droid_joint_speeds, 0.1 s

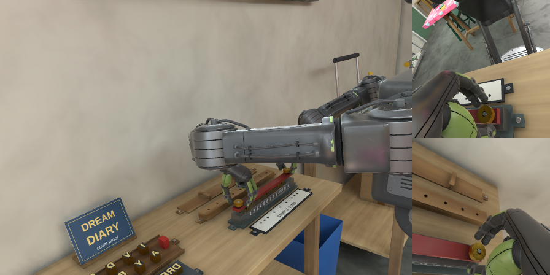R joints 81 47 -99 120 38 -84 100, 471 -189 76, 1 0 -100, 94 -33 1, 36, tips 15 21 124, 24 72 125, 7 72 125, -10 41 64, -22 40 58. L joints 84 21 -99 64 124 -92 -114, 469 102 76, 1 1 -100, 89 45 1, 36, tips 15 -21 124, 24 -72 125, 6 -72 125, -10 -40 64, -22 -39 59. Torso joints 432. Base. Camera -66 756 538, 67 -68 -29, -73 -68 -8

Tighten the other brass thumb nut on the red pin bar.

[0.16, 0.54, -0.21, -0.11, 0.36, 1.69, -2.03, 0.63, 0.000, 0.000, 0.000, 0.000, 0.000, 0.000, 0.000, 0.000, 0.000, 0.000, 0.000, 0.011, 0.000, 0.000, 0.000, -0.04, 0.67, 0.03, 0.84, -0.04, 1.30, 1.67, 0.62, 0.000, 0.000, 0.000, 0.000, 0.000, 0.000, 0.000, 0.000, 0.000, 0.000, 0.000, 0.000, 0.000, 0.000, 0.000, 0.010, 0.000, 0.000, 0.00]
